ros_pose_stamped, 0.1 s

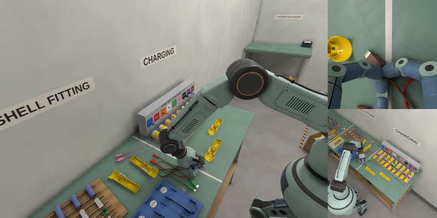R 400 161 8, -31 -45 -84, 47 69 -55, 1, tips 0 -7 130, 9 4 132, -8 3 132. Base. Camera 182 675 679, 52 -67 -53, -80 -59 -4
pose: {position: {x: 0.3996, y: 0.1615, z: 0.0081}, orientation: {x: -0.284, y: -0.916, z: 0.272, w: 0.082}}
gripper: {position: 0.0009}
thumb: {thumb_x: 0.0000, thumb_y: -0.0070, thumb_z: 0.1302}
index: {index_x: 0.0088, index_y: 0.0037, index_z: 0.1318}
middle: {middle_x: -0.0081, middle_y: 0.0034, middle_z: 0.1321}
base: {forward: 0.0000, left: 0.0000, turn_left: 0.000}

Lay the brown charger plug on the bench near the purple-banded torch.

pose: {position: {x: 0.3996, y: 0.1615, z: 0.0205}, orientation: {x: -0.284, y: -0.915, z: 0.273, w: 0.082}}
gripper: {position: 0.0000}
thumb: {thumb_x: 0.0000, thumb_y: -0.0027, thumb_z: 0.1282}
index: {index_x: -0.0007, index_y: -0.0008, index_z: 0.1253}
middle: {middle_x: 0.0024, middle_y: -0.0016, middle_z: 0.1246}
base: {forward: 0.0000, left: -0.0001, turn_left: 0.000}
